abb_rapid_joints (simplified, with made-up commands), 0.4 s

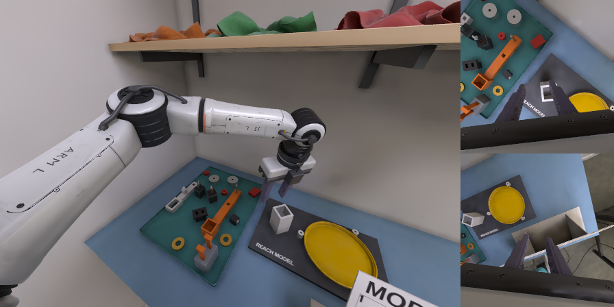R joints 142 64 -108 115 -57 108 -87, 334 -299 323, 0 0 -100, -65 -76 0, 40. L joints 105 5 -103 77 -84 85 -74, 522 9 156, 17 11 -98, 59 -81 1, 56. Torso joints 339. Base. Camera 155 28 530, 80 27 -54, 32 -95 0
T_ROB_R: MoveAbsJ [142.2,63.9,-107.7,114.5,-56.9,107.8,-87.5], v10, fine, tool0;
T_ROB_R: g_MoveTo 40.3;
T_ROB_L: MoveAbsJ [105.4,5.4,-103.1,77.0,-84.1,85.1,-73.6], v10, fine, tool0;
T_ROB_L: g_MoveTo 55.7;
Set_torso [339.4];
Set_base [0.0,0.0,0.0];

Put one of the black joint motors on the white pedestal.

T_ROB_R: MoveAbsJ [142.2,63.8,-107.6,114.4,-56.9,107.9,-87.5], v10, fine, tool0;
T_ROB_L: MoveAbsJ [104.9,20.4,-104.1,81.5,-81.6,84.5,-81.2], v300, fine, tool0;
T_ROB_L: g_MoveTo 47.7;
Set_base [-0.1,0.0,0.0];
